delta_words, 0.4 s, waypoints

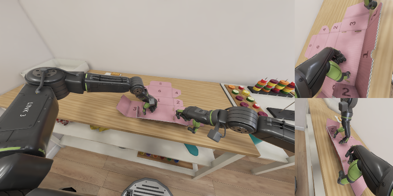R 175 420 266, -18 98 10, -59 -19 79, 34, tips 15 13 109, 15 81 111, 6 44 74, -10 40 66, -21 39 59. L 8 474 387, -18 98 -12, -80 -21 -57, 40, tips 15 -19 124, 21 -72 125, 4 -75 125, -12 -76 122, -28 -78 109. Base. Head 8 43. Camera 496, 0 68 73, 100 0 0

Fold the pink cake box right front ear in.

R right 1 down 21 away 13 tipaway 3 cw 2 tipright 1 open 1t500500500i500500500m500500500r500500500l500500500 L left 2 down 10 near 3 tipnear 1 tipleft 1 open 16t500500500i501477500m500492502r500500500l500500500 B500500500 E500500
